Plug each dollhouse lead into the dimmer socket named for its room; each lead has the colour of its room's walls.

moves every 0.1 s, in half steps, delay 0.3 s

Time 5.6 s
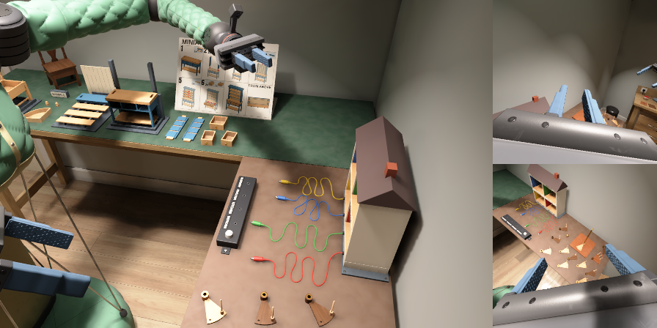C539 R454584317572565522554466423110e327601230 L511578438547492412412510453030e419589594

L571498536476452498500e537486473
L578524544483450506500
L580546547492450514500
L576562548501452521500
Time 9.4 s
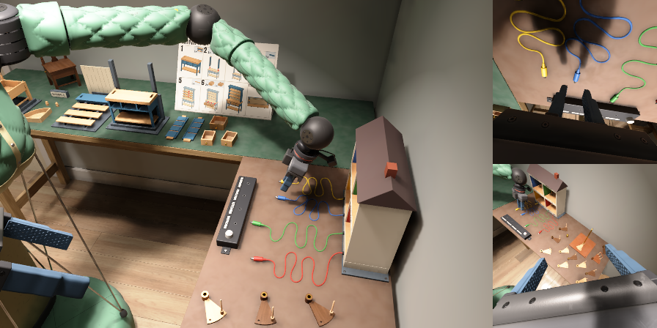C539 R454584317572565522554466423110e327601230 L530685459467594509473500404030e465589540

hold
L499496503
hold
L497506502
L495524503
L495542503
L497558502e508534472
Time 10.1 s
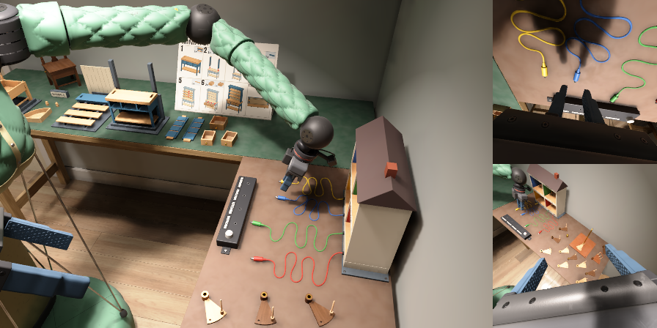C539 R454584317572565522554466423110e327601230 L530684459467594509473500404030e465589541

L497556502e508530472
L497538502
L497520502
hold
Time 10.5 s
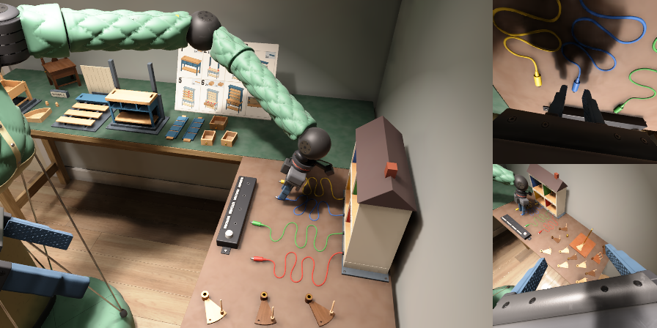C539 R454584317572565522554466423110e327601230 L529695459467594509473500404030e466593539

L499500503500500500470
hold
hold
hold
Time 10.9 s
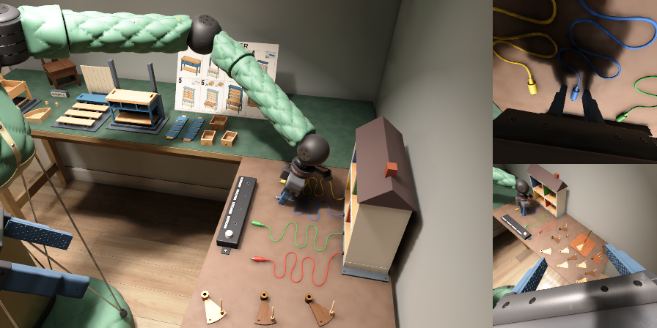C539 R454584317572565522554466423110e327601230 L529699459467594509473500404030e466596538

hold
hold
L498494504499500498500
L497486502500500496500
L496470500498498489500
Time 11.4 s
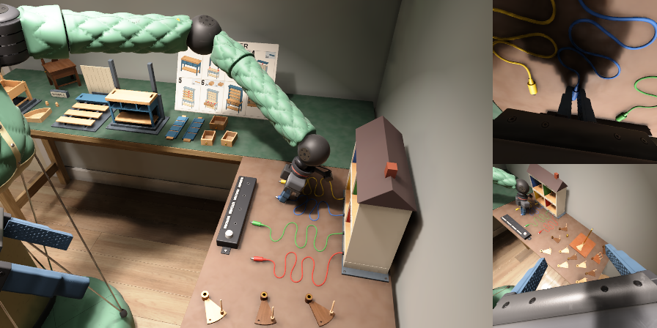C539 R454584317572565522554466423110e328601230 L529699459467594509473500404011e466596537

L493456497496498481500
L487452494496496474500
L484454489495496468500e486470534
L479460485494496464500e484468535
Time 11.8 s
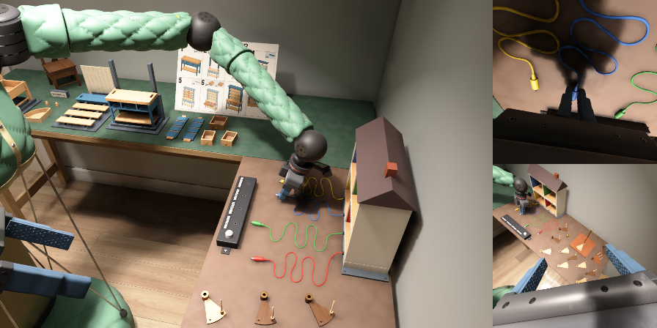C539 R454585317572565522554466423110e327601230 L529695459472596508474501403011e465594540

L475464482494496464500
L470470478493496465500
L467472473493496465500
L466480474494496464500
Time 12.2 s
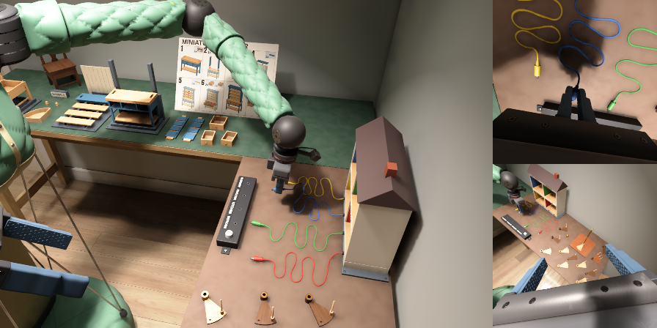C539 R454584317572565522554466423110e327601230 L525686456496600504477503403011e460586550

L464482471494496464500
L463486473495496465500
L464488471494496464500
L464490471494496464500
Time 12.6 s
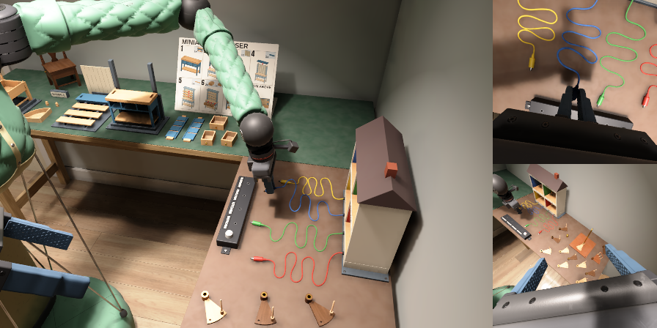C539 R454584317572565522554466423110e327601230 L518681450523597500482505402011e456584557

L464490471493496465500e504522491
L464492471493496465500
L464494471494496464500
L462498472494496464500
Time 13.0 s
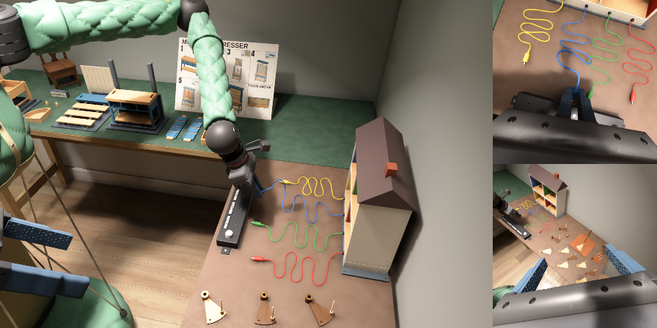C539 R454584317572565522554466423110e327601230 L511679443548588498486505401011e455586559

L462500472494496464500
L464502471495494461500
L464504471495494461500
L468510475494496464500
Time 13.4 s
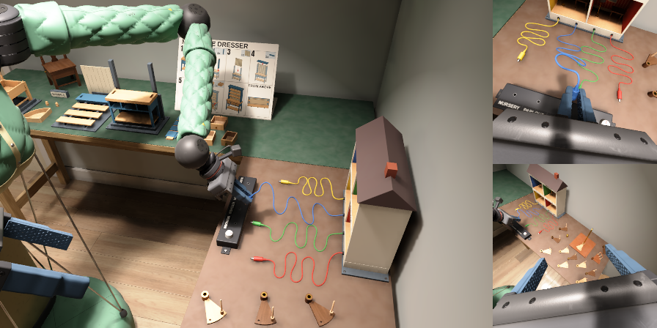C539 R454584317572565522554466423110e328601230 L503678436569572496490504401011e455593557

L473516479494496464500e513552455
L482520490495496468500
L490518495496498474500
L496516500498500485500
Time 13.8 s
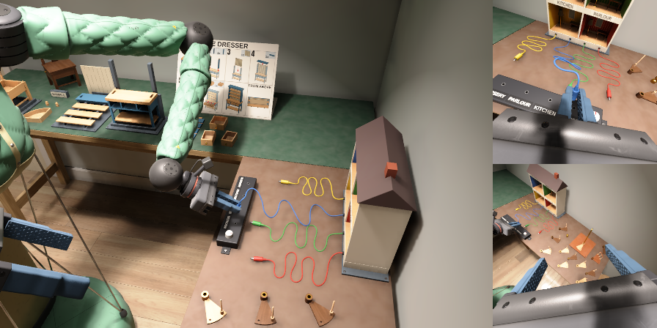C539 R454584316572565522554466423110e328601230 L496680430587550496495502400011e458605550

L499508503499500494500
hold
L498498501499500498500
hold
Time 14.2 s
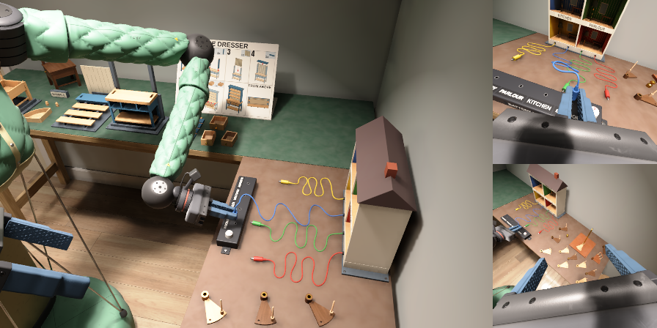C539 R454584317572565522554466423110e328601230 L494684429593535497496500400011e458613544

hold
L499498503
hold
hold
L499502503
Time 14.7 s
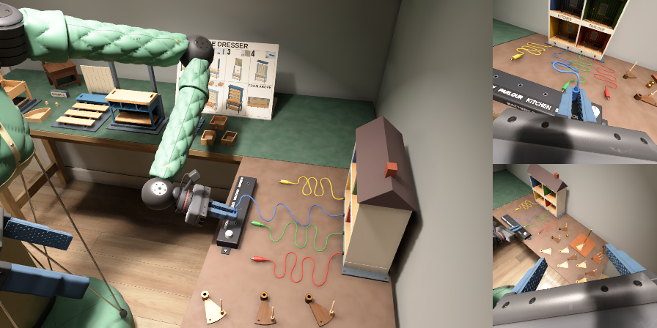C539 R454584316572565522554466423110e328601230 L494685429594535496496500400011e458613544

L498506501500498500500
L498508501
L498510501
L499510503
L498510504
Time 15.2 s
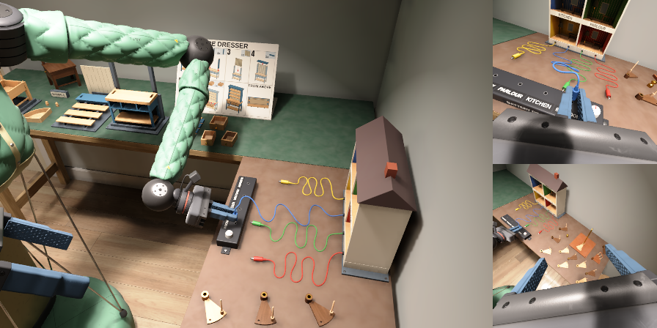C539 R454584317572565522554466423110e328601230 L494686428594535497497500400011e458614544

L498510504
L498516504
L498520504
R499498503 L499524503
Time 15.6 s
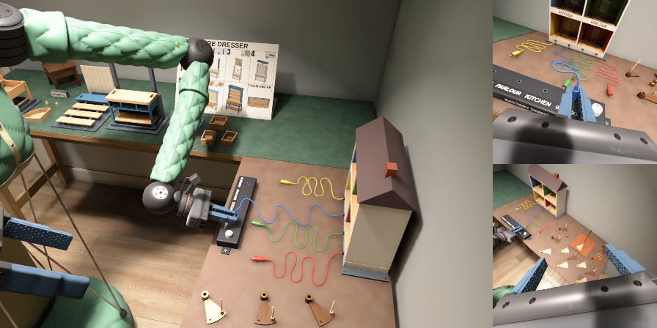C539 R454584316572565522554466423110e328601230 L494688428594534497497499400011e458615543

L499522503502500503500
L499522503
hold
hold
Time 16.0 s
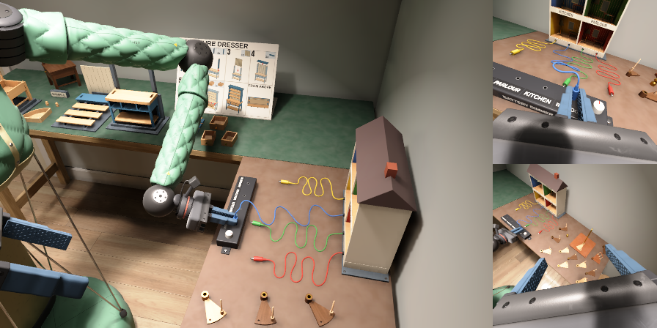C539 R454584317572565522554466423110e328601230 L494690428595532497497499400011e458617543

L499510503
L499502503e505492497
L499496503
L499492503
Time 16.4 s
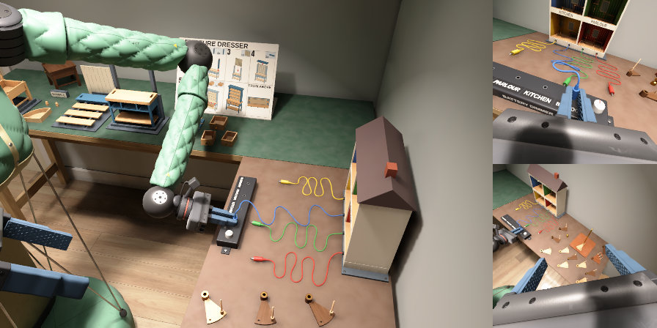C539 R454585317572565522554466423110e328602230 L494690428595532497497500400011e458618542

hold
hold
hold
hold
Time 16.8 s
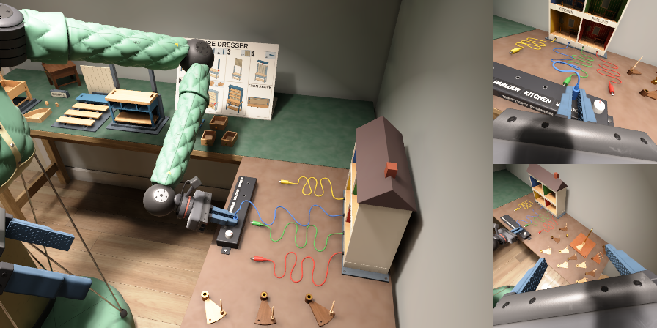C539 R454585316572565522554466423110e328602230 L494690428594535497497500400011e458616542

L498496501500500500500
hold
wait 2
L498498501
hold
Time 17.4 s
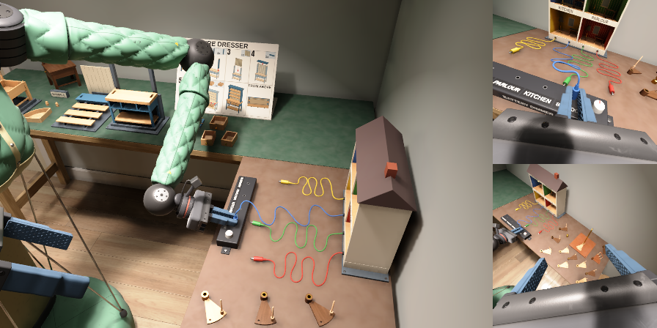C539 R454584317572565522554466423110e328601230 L494690428593536497497500400011e458616543

hold
hold
L499498503500500500519
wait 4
L494494501
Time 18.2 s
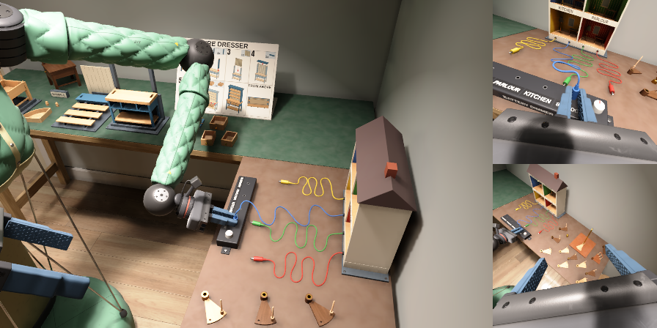C539 R454585317572565522554466423110e328601230 L494690428593536497497500400023e458616542

L489488502499500498500
L485484502501500502500
L479480503501502509500
L478476506502502520500
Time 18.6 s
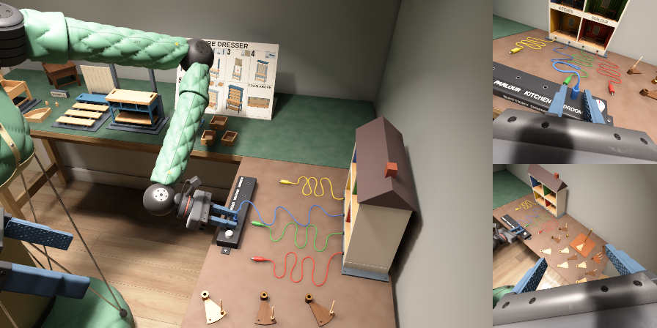C539 R454585317572565522554466423110e328601230 L494690428593535497497500400030e458616543

L479472508503504528500
L486468508505504535500
L494466509506504536500
L503466512507504538500e503440524
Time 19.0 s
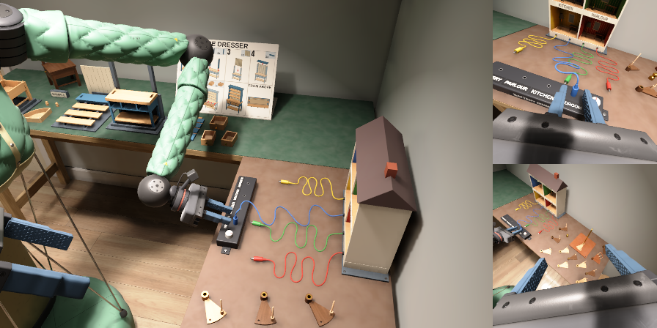C539 R454585317572565522554466423110e328601230 L490686429589545497496501400030e458613545

L511470514505504539500e501442521
L518472517504504537500e498446520
L520478518506504536500e501448513
L525480518507504538500e502454511
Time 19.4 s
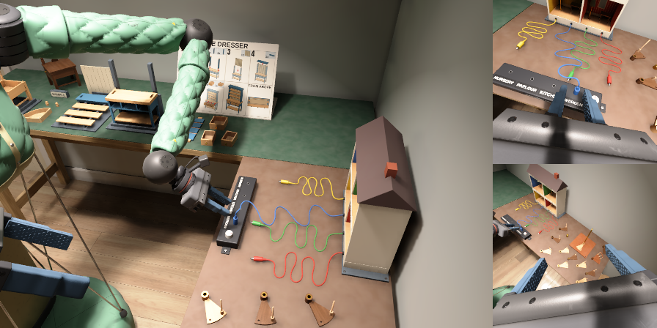C539 R454585317572565522554466423110e328601230 L489679431574567496492504400030e457603551

L526484517505504539500e501464506
L527488518505504539500e504466500
L527490518504504537500
L527492518506504536500
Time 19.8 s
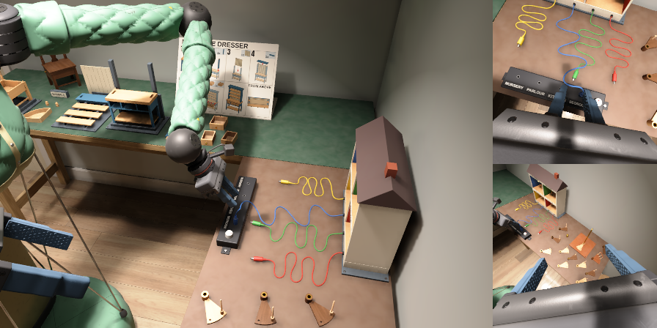C539 R454584317572565522554466423110e328601230 L494675434553585498487505401030e457591555

L527494518506504536500
L528496516506504536500
L528500516504504537500
L528504516505504539500
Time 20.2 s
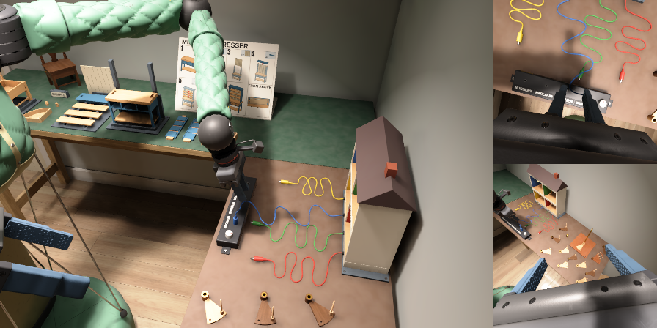C539 R454584317572565522554466423110e328601230 L501673438527596500483505402030e457585556

L526506517506504536500
L524510513506504536500
L522512510506504536500
L519512507505504532500e526518447
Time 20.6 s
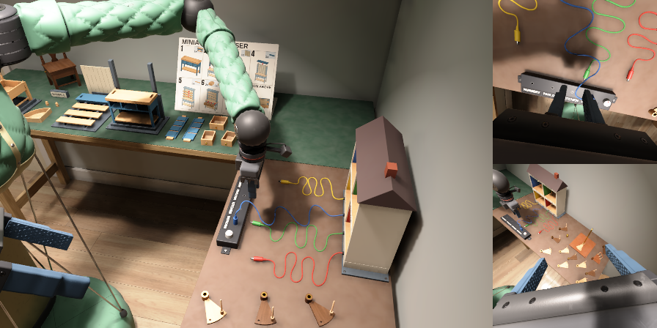C539 R454585317572565522554466423110e328601230 L508674441499600503479503402030e460584552

L513512506505504527500e525516448
L505510504502502520500
L502506503502500511500
L499502503
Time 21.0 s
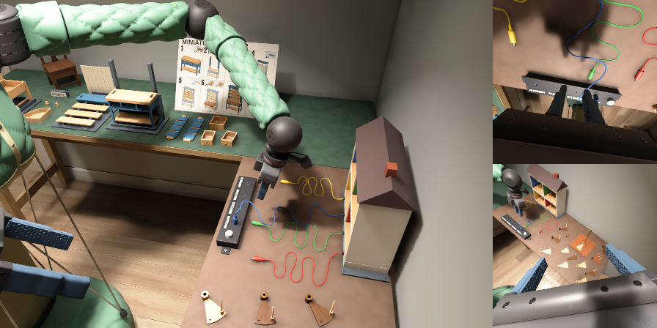C539 R454585317572565522554466423110e327601230 L512677442474596507475501403030e464586544

hold
L499498503
hold
hold
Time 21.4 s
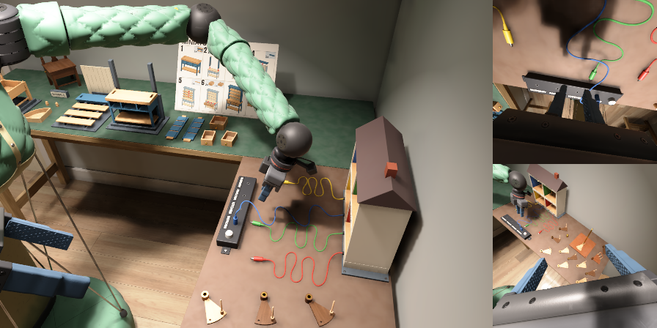C539 R454584317572565522554466423110e327601230 L513679443467594509475500403030e466588540

hold
L498506501500502500500
L497516502
L497532502500502500500
L497544502500502500500
L495548499500504500500e508528474
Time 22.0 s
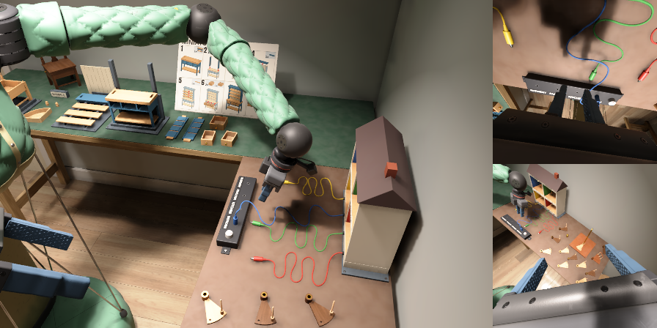C539 R454585317572565522554466423110e327601230 L513679443467594509474500403030e466589539

L494546494e508526472
L490534480499504498500e512526465
L487524466e515520458
L484512463500502500500
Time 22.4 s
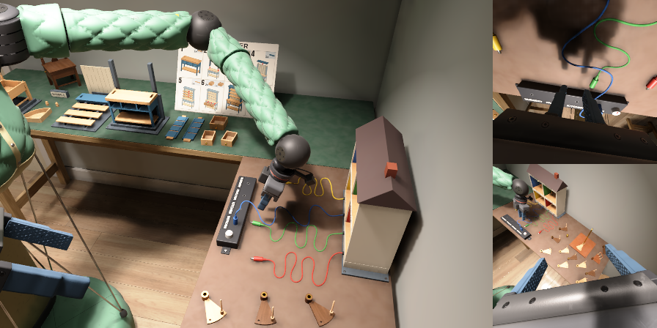C539 R454585317572565522554466423110e327601230 L513688442467594510472500404030e466593537

L485508464
L490512476
L496518493
L498516501
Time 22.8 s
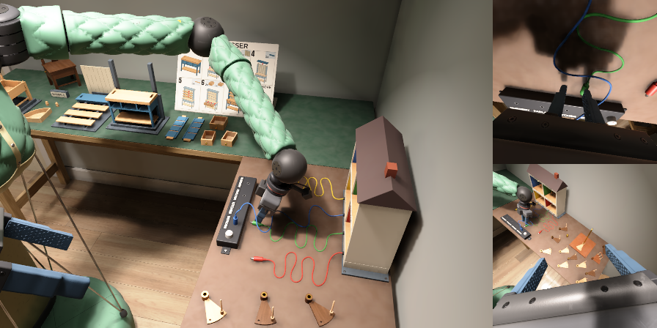C539 R454585317572565522554466423110e327601230 L511694436467594511470501405030e468596532

L498508501
L498502501
hold
L498498501500500500470
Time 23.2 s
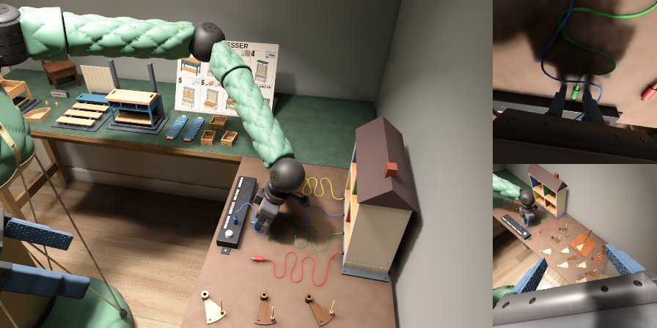C539 R454585317572565522554466423110e328601230 L509698433467594511470500405030e469599529

hold
hold
hold
hold
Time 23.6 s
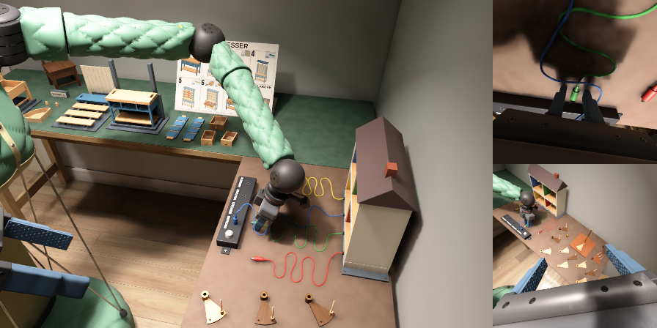C539 R454585317572565522554466423110e327601230 L509699433467594511470500405030e469599529

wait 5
L498498504
hold
hold
hold
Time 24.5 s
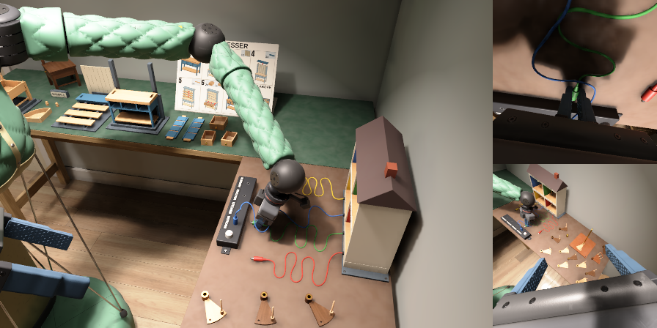C539 R454585317572565522554466423110e328601230 L510699432467594511470500405011e469599529

L500496507
L502492511
L504486519
L506484525
L505482532499500498500
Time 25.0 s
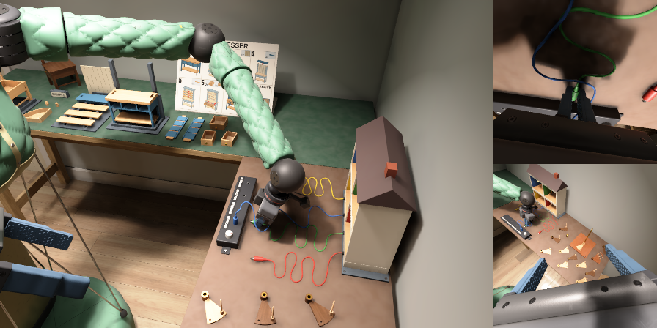C539 R454585317572565522554466423110e328601230 L510699433467594511470501405011e469599529

L505480532497500495500e496486516
L504480530496498486500e492482526
L504476530495496477500
L501476529496496470500
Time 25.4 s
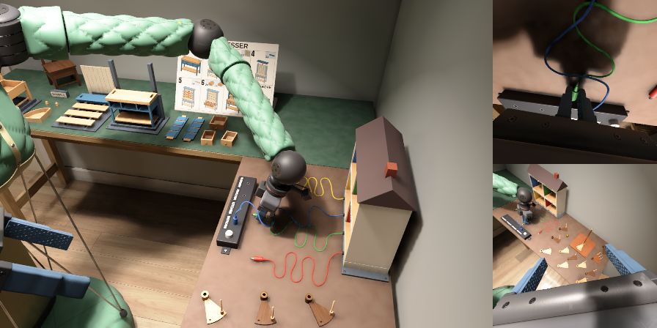C539 R454585317572565522554466423110e328601230 L511696439468594510470500405011e467597533

L500472528495496465500
L498470524494496464500
L496470521494496466500
L495472522494494466500
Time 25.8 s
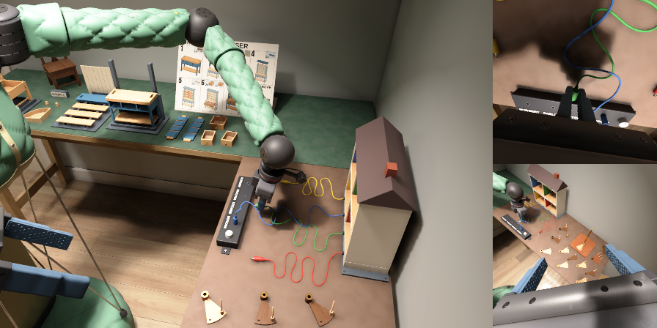C539 R454584317572565522554466423110e327601230 L512691444486599507473503404011e463592543

L493472523493494465500e473486544
L490474527493496465500
L489476528494496466500
L489480528494494466500
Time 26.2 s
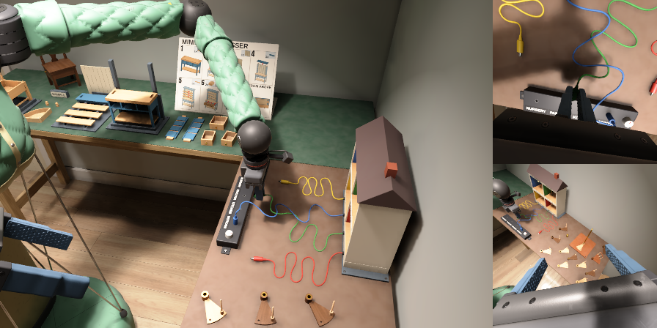C539 R454585317572565522554466423110e327601230 L511685449512599502478505403011e457588555

L488482531494494464500
L488486531494496464500
L487488533494496464500
L486490534494496464500
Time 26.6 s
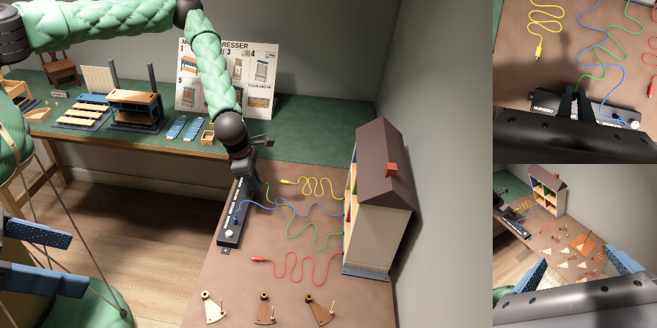C539 R454584317572565522554466423110e327601230 L509680455537593499483506402011e449587566

L486492534493496465500
L486496534493494465500
L488500535494494464500e471526525
L489504532494496464500e474528518
